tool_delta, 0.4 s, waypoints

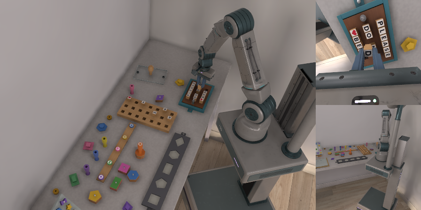R 293 1306 1293, 0 100 0, -81 0 59, 18. Base. Camera 1413, 4 75 66, 100 -5 0

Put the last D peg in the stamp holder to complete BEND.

R452481523500500475482 B500500500
